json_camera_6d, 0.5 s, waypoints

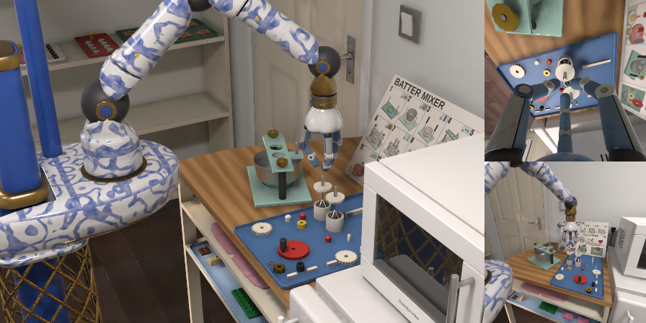R 195 2 1735, 4 90 44, 93 13 -34, 20, tips 0 -18 147, 16 9 147, -16 9 146. Base. Camera 1753, -4 -89 -45
{"arm": {"position": [0.195, 0.002, 1.735], "rotation": [0.360, -0.427, 0.830, 0.932, 0.127, -0.339], "gripper": 0.020, "thumb": [0.000, -0.018, 0.147], "index": [0.016, 0.009, 0.147], "middle": [-0.016, 0.009, 0.146]}, "base": [0.000, 0.000, 0.000]}

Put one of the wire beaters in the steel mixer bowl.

{"arm": {"position": [0.197, 0.042, 1.759], "rotation": [0.360, -0.430, 0.828, 0.932, 0.124, -0.341], "gripper": 0.020, "thumb": [0.000, -0.018, 0.147], "index": [0.016, 0.009, 0.147], "middle": [-0.016, 0.009, 0.147]}, "base": [0.000, 0.000, 0.000]}
